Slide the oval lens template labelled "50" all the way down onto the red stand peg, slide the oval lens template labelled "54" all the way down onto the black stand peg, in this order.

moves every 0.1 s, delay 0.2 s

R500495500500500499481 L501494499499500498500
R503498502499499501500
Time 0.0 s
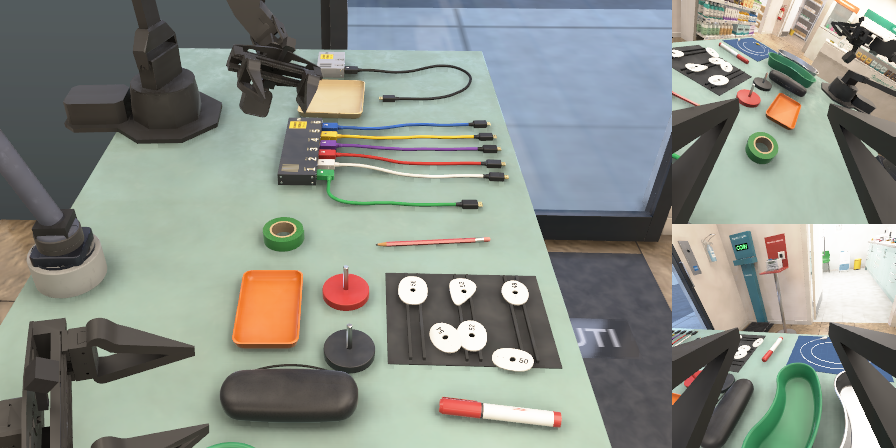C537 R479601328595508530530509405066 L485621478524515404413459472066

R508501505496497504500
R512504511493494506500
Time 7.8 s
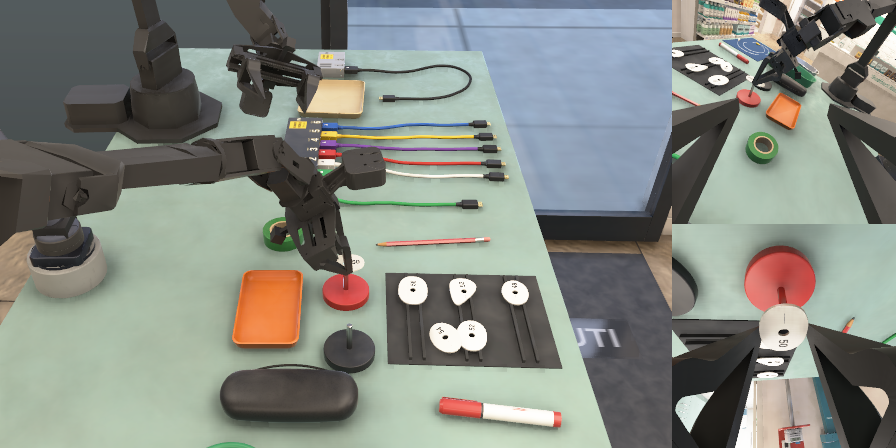C537 R507652421545588516482491598034 L485622478524515404413459472066

hold
hold
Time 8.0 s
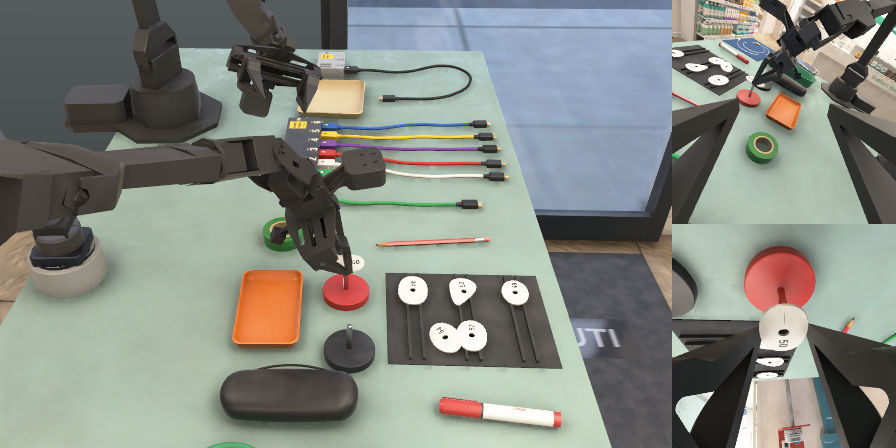C537 R507652421545588516482491598034 L485622478524515404413459472066

hold
R501493505
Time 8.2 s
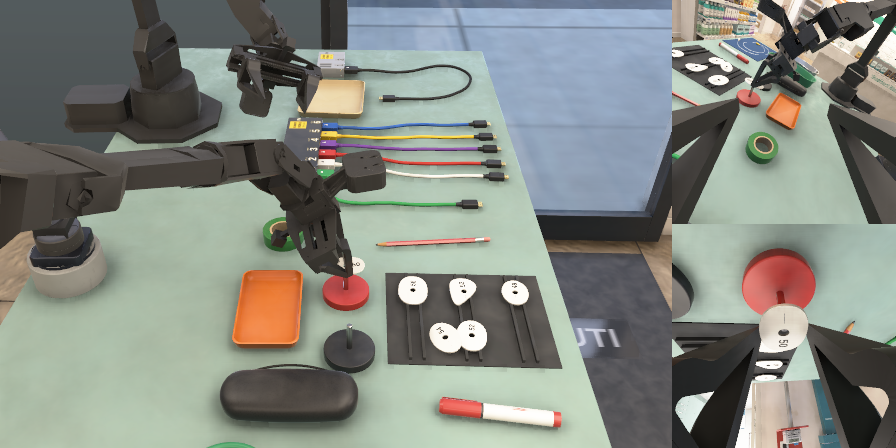C537 R507654421545588516481492598034 L485622478524515404413459472066

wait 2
R501491506502499498500
R501489506503499497500
R501488506
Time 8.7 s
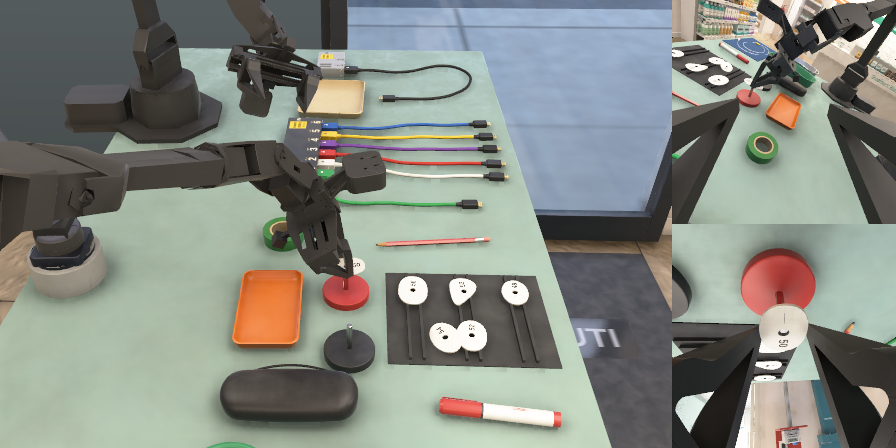C537 R507654422545588516480492598034 L485622478524515404413459472066

R501489506503499498500
hold
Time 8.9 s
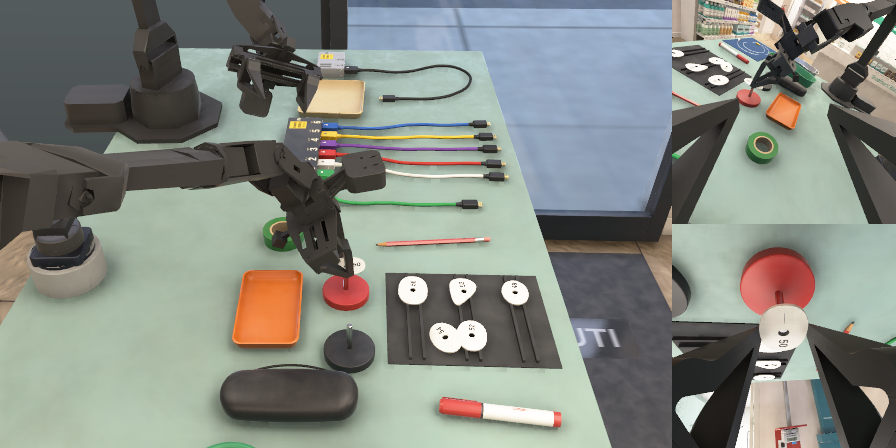C537 R507654422546587517480492598034 L485622478524515404413459472066

hold
R500492504502499499500
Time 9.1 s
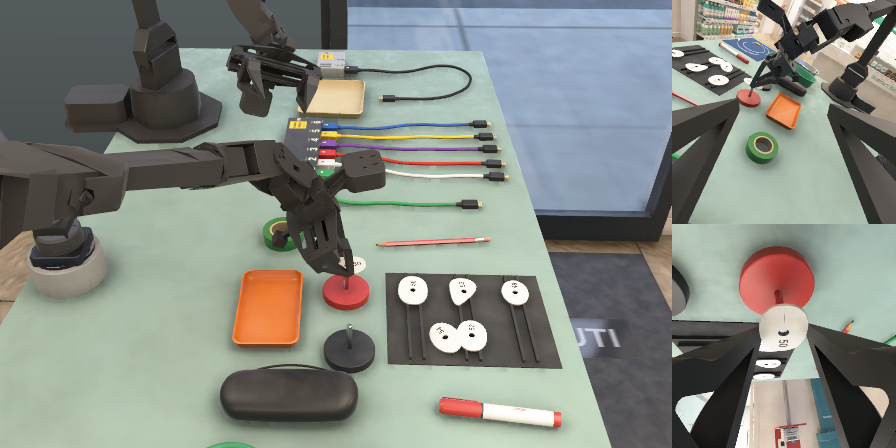C537 R507654422546587517480492598034 L485622478524515404413459472066

R500496503501499499500
R500497502500499499500
hold
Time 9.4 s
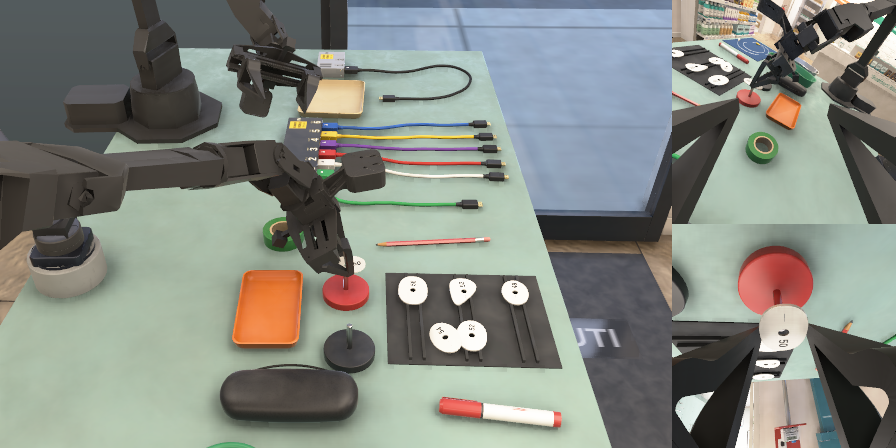C537 R507654422546587517480491598034 L485622478524515404413459472066

hold
R499496501500500500500
R499495501
hold
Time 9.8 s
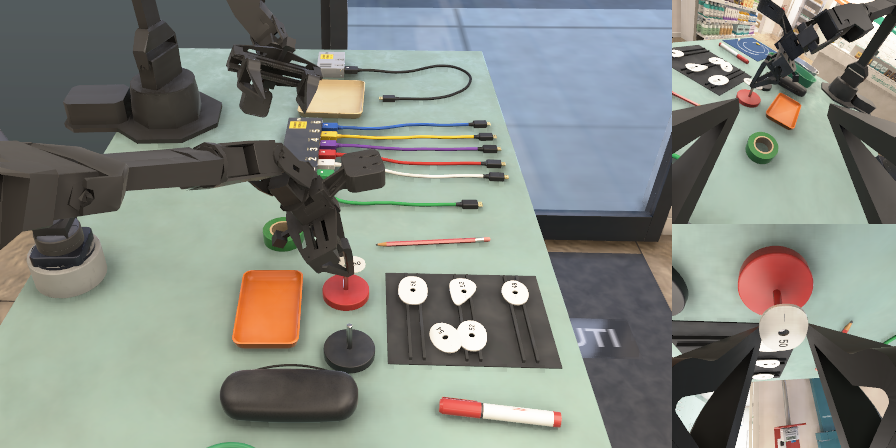C537 R507654422546587517480492598034 L485622478524515404413459472066

hold
hold
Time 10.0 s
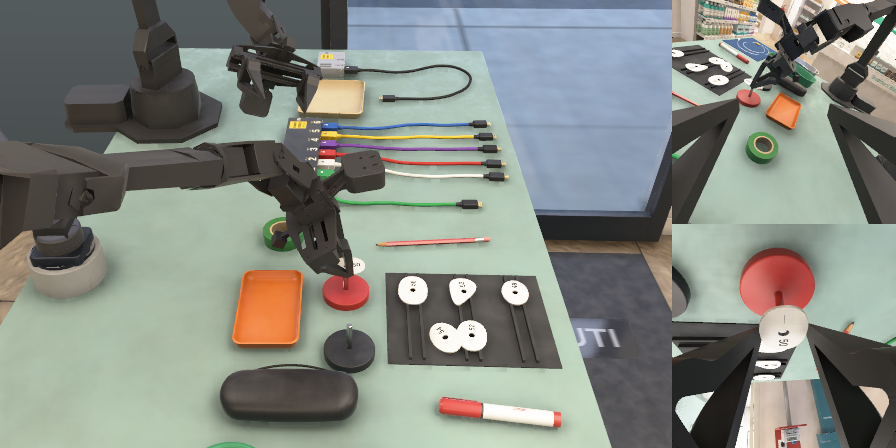C537 R507654422546588516480492598034 L485622478524515404413459472066

R500498503
R500503503500499500500
R500508502499499500500
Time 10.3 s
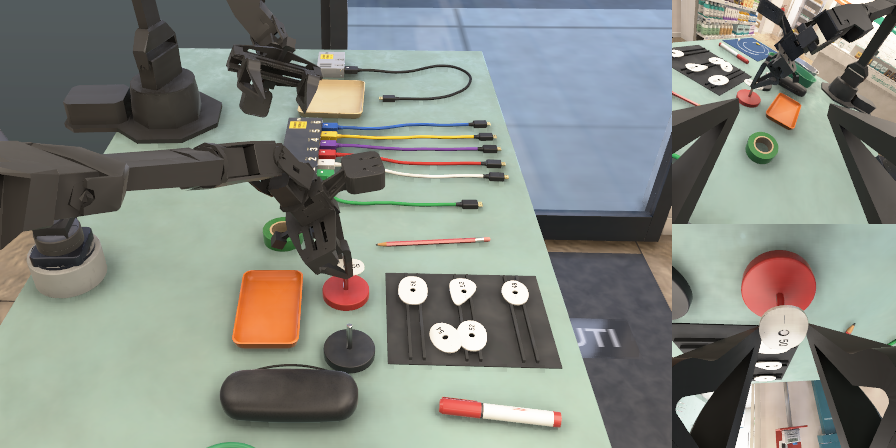C537 R507654421545588516481492598034 L485622478524515404413459472066

R500512502498498500500
R501512502498498500500
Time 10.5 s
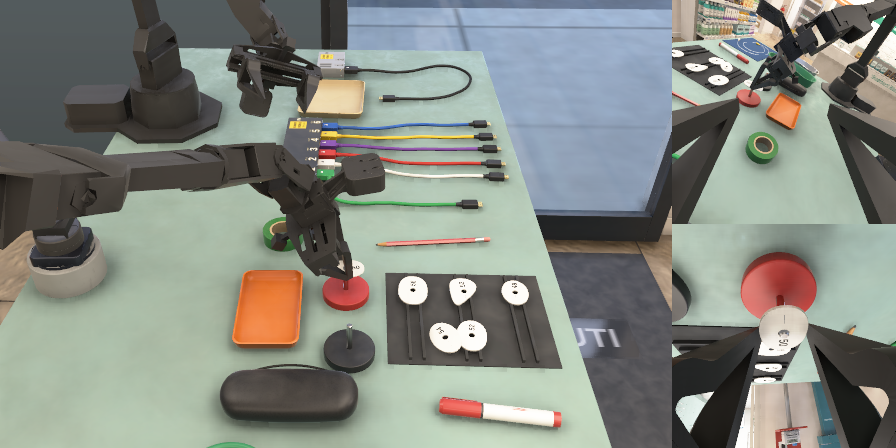C537 R507655421545588516480493598034 L485622478524515404413459472066

R501512502
R501508502499498499500
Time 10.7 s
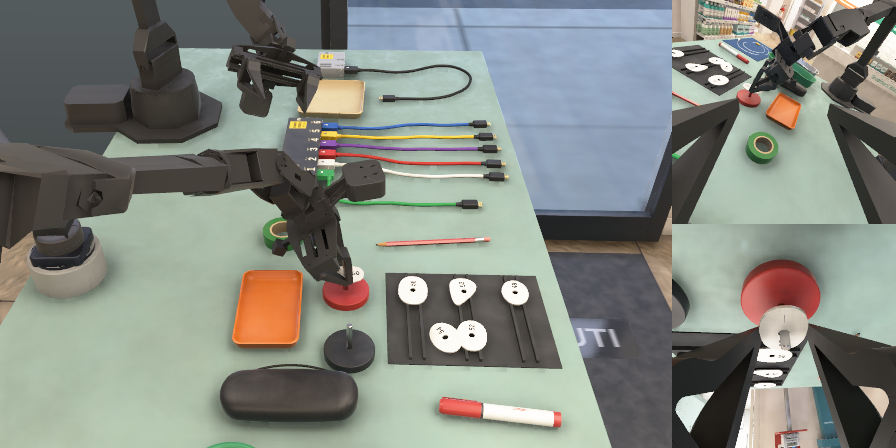C537 R507658421544588515480494598034 L485622478524515404413459472066

R502504503
hold
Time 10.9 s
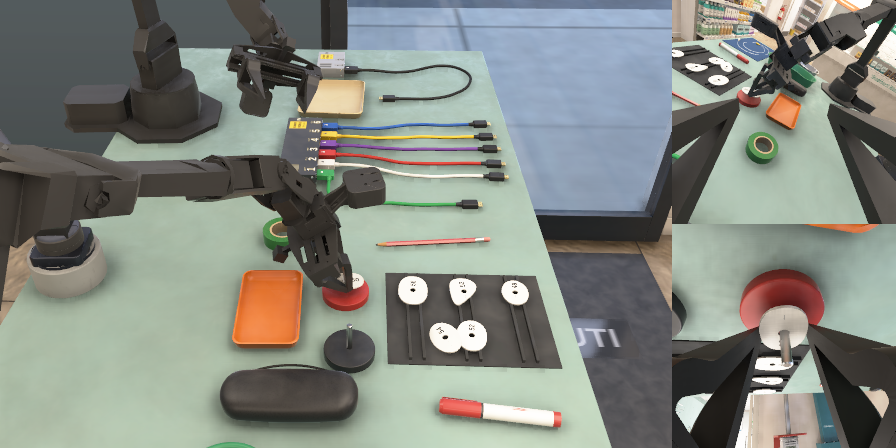C537 R507661421544589514479495598034 L485622478524515404413459472066

hold
hold
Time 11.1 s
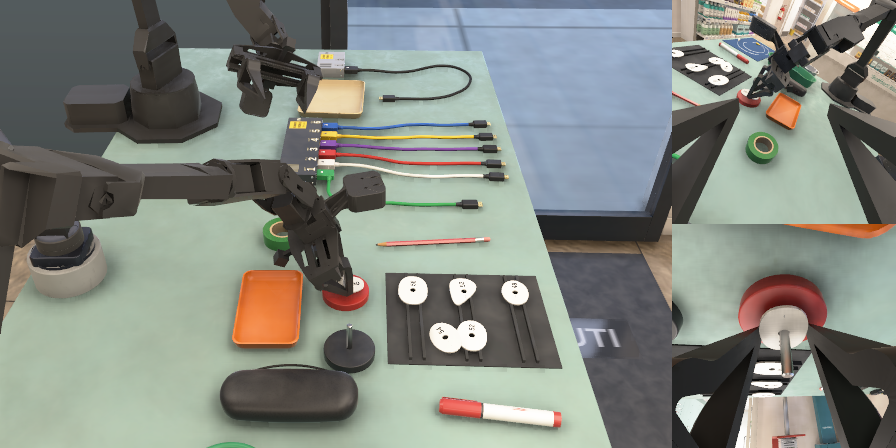C537 R507662421544589513478496598034 L485622478524515404413459472066

R503488504503500498500
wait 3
R503488504502500498532
hold
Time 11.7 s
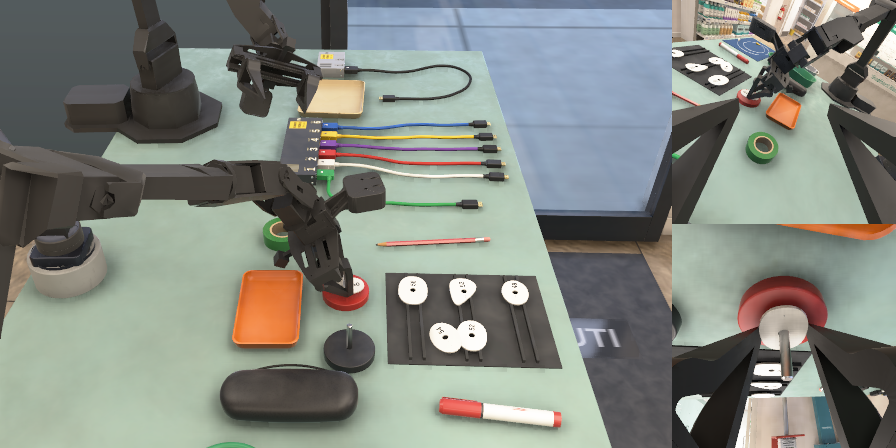C537 R507663421544589513478496598034 L485622478524515404413459472066

hold
hold
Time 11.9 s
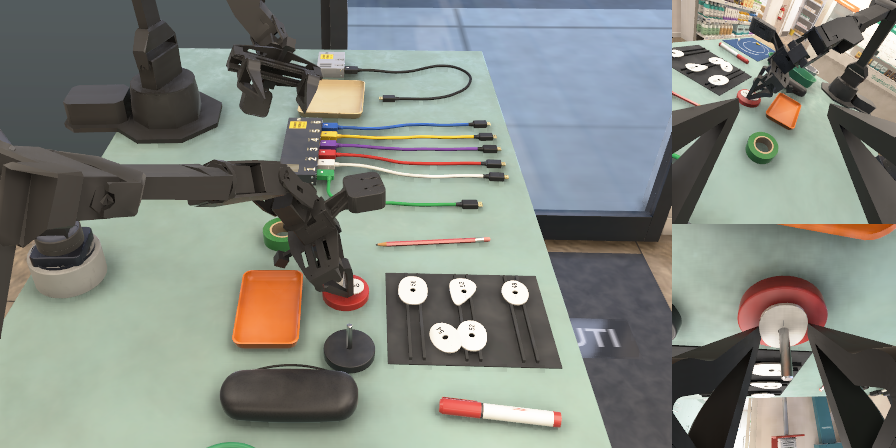C537 R507663421544589513478496598040 L485622478524515404413459472066

hold
hold
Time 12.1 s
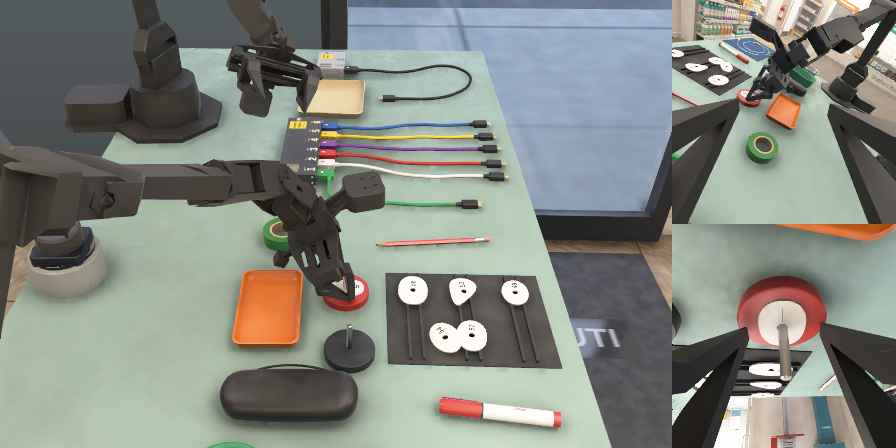C537 R507662422544589513478496597058 L485622478524515404413459472066

R503487503
R501474504503500499500
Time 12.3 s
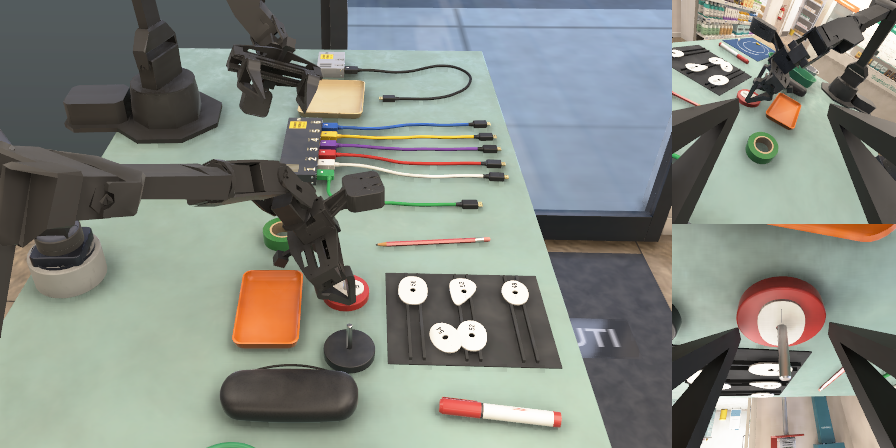C537 R507662422544589513478497597066 L485622478524515404413459472066

R499457504505500498500
R506441500506499496500
R517430495506498493500
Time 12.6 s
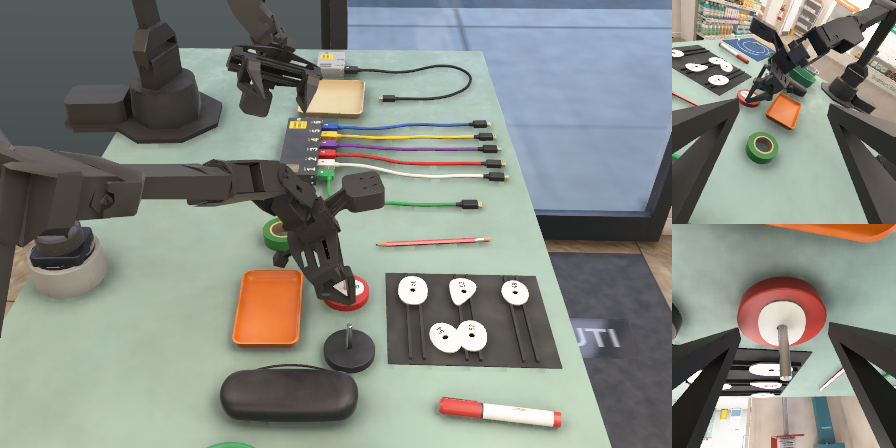C537 R507663421544589513478497598066 L485622478524515404413459472066

R533438485505496491500
R549452475504496489500
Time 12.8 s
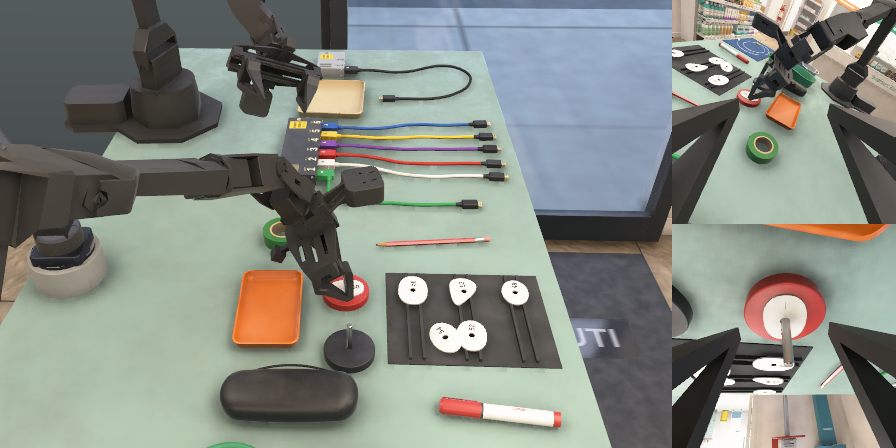C537 R506658421544589513478497597066 L485622478524515404413459472066

R559472469503495489500
R561490466501495489500
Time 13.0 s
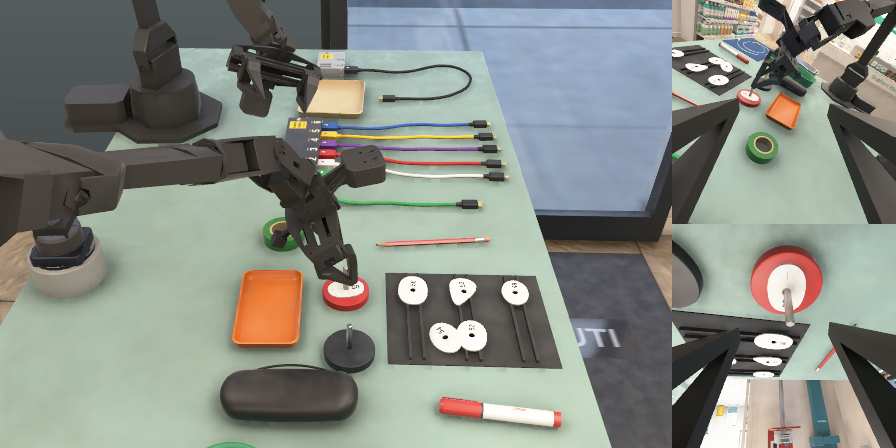C537 R508651419546588515475497597066 L485622478524515404413459472066

R558500467501494489500
R555506470501494489500
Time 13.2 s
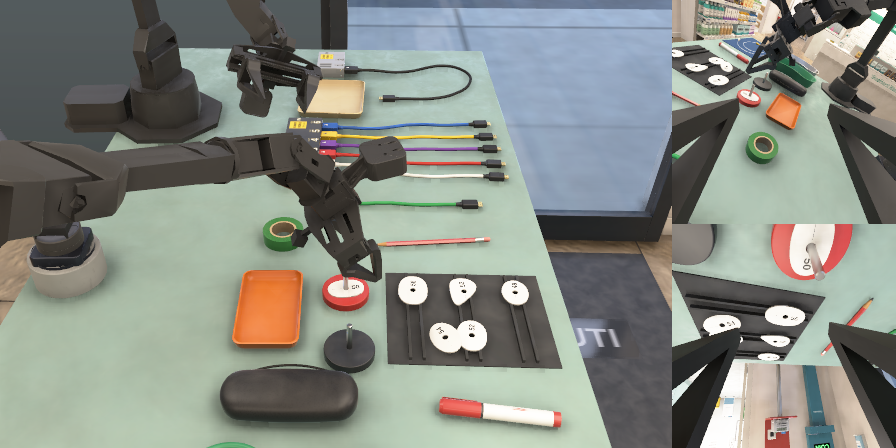C537 R517647415550585517472497596066 L485622478524515404413459472066

R548513474501494491500
R540516478500495493500
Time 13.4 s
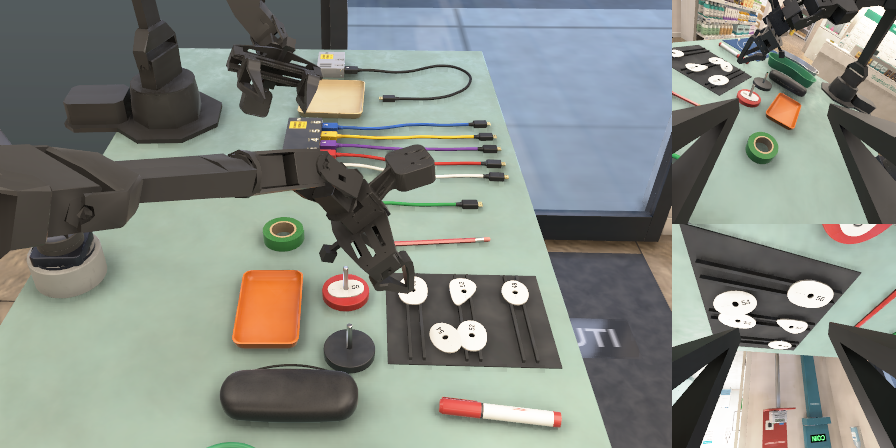C537 R526647410554582518469499595066 L485622478524515404413459472066

R527518485499496496500
R516517492499497499500
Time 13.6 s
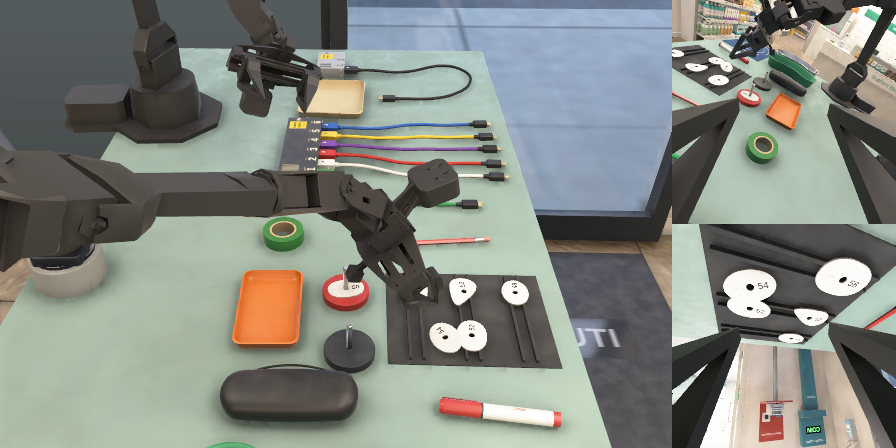C537 R534650405557580520466500594066 L485622478524515404413459472066

R507512497499498500500
hold
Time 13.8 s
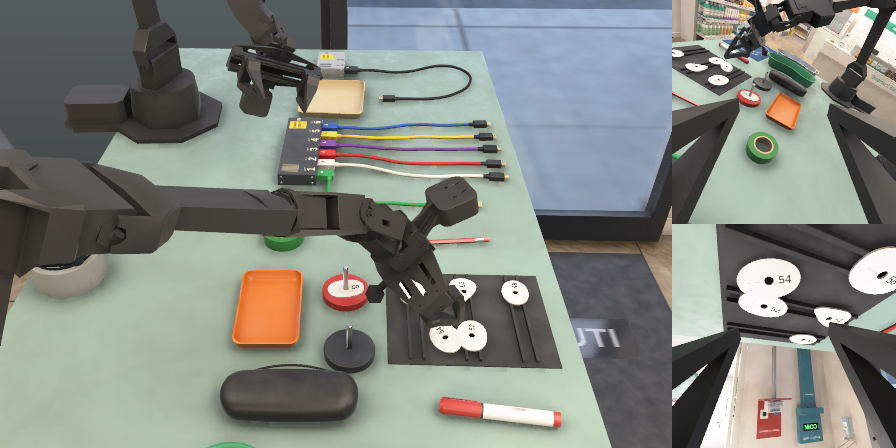C537 R539653402558579521464502593066 L485622478524515404413459472066

hold
R504494500
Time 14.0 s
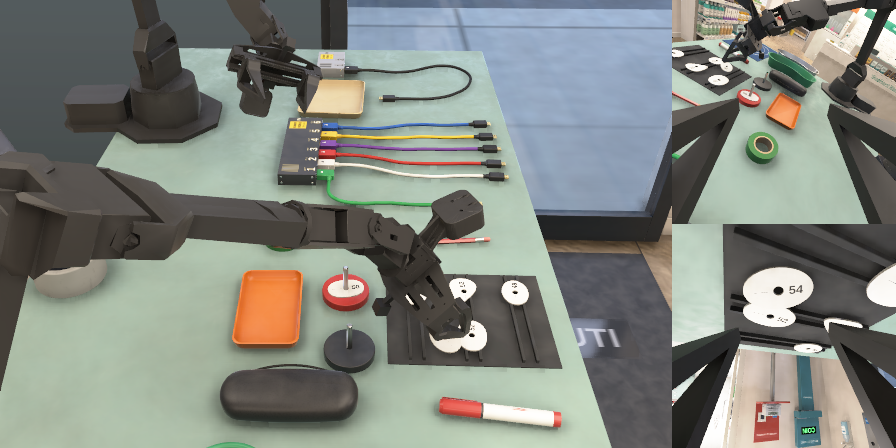C537 R540657401557579521463503593066 L485622478524515404413459472066

hold
R503498499501501499500
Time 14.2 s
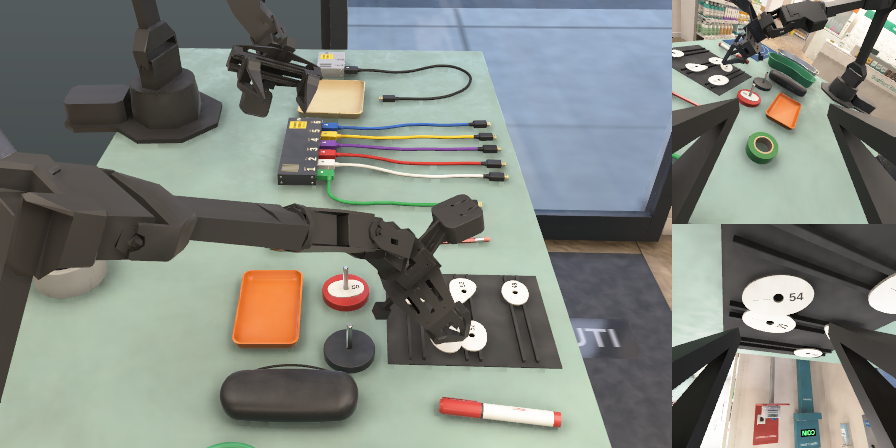C537 R540658401557580521463503593066 L485622478524515404413459472066

R502504498501503501500
R501510497500504502500
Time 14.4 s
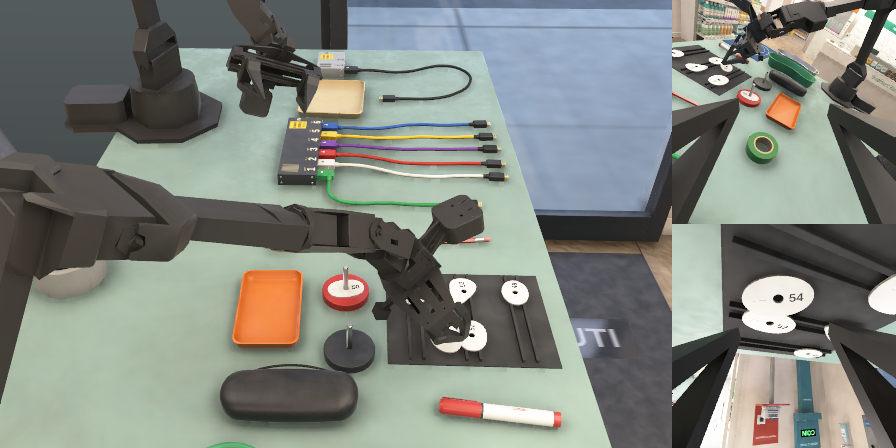C537 R540658401557580521463503593066 L485622478524515404413459472066

R500512496499504503500
R500509497
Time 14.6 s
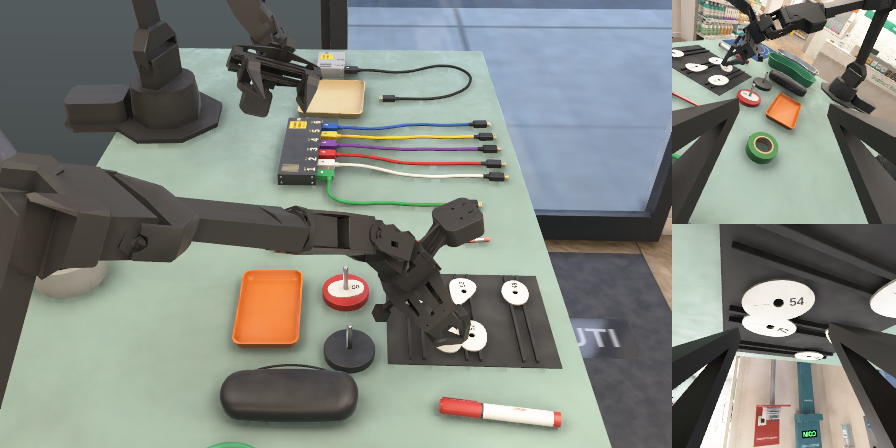C537 R540660401556580520464502593066 L485622478524515404413459472066

R501505499500502501500
hold
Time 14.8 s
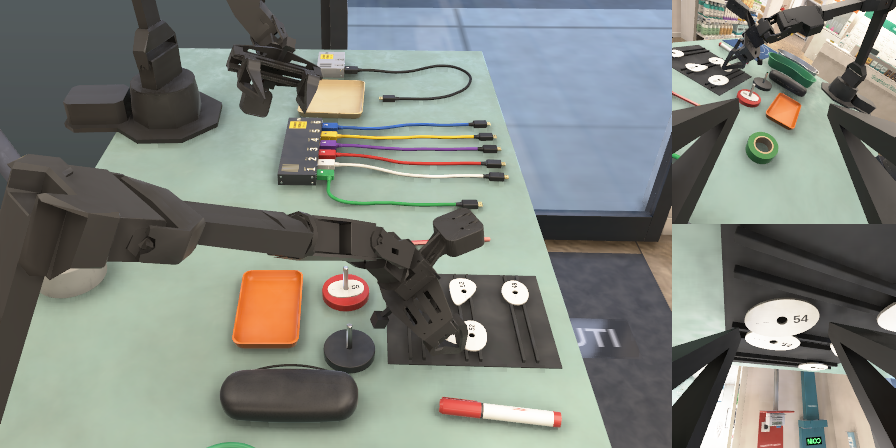C537 R539663400554582518465503594066 L485622478524515404413459472066

R503498501
hold
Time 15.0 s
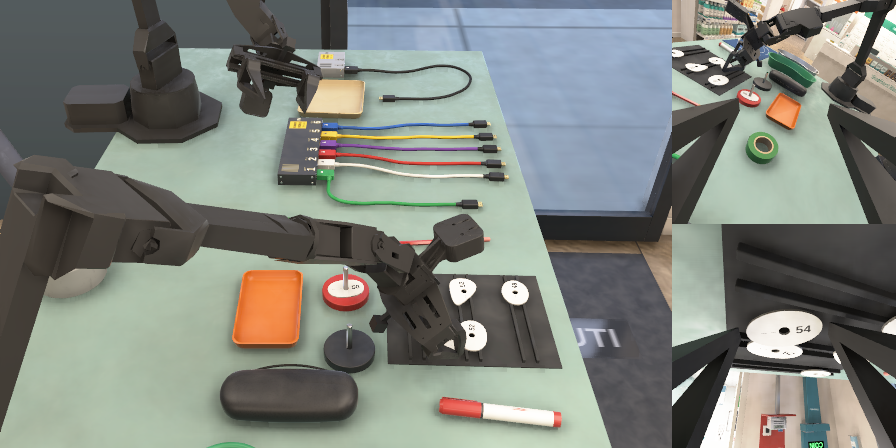C537 R539665400554582517466503594066 L485622478524515404413459472066

hold
R503498501501500499486
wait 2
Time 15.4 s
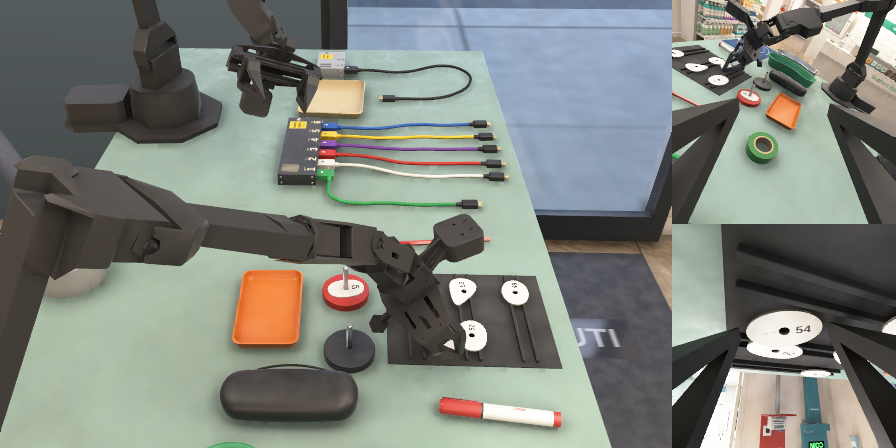C537 R539665400554582517466503594065 L485622478524515404413459472066

R504497497500501500496
hold
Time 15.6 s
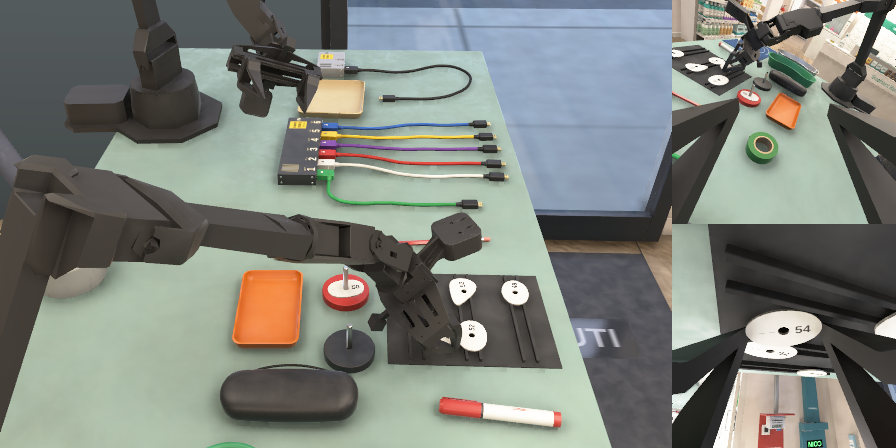C537 R538665401554582518465502594054 L485622478524515404413459472066

hold
hold
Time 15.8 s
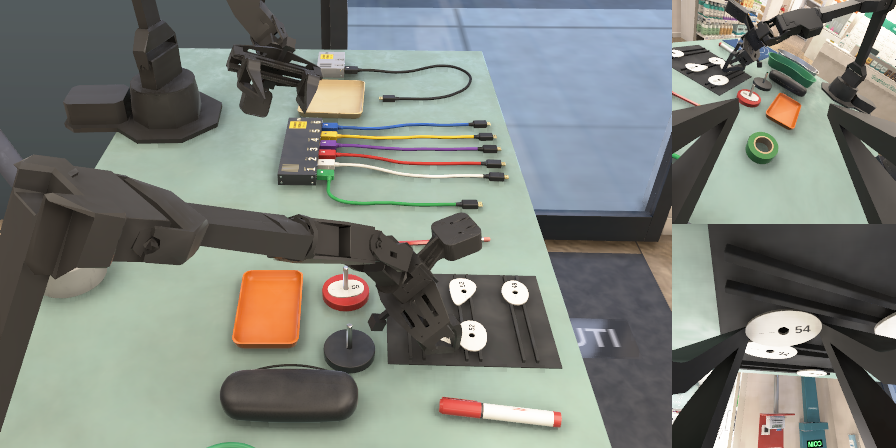C537 R538665401554582518466502594054 L485622478524515404413459472066

hold
R505490498500501498500
R505471500503501495500
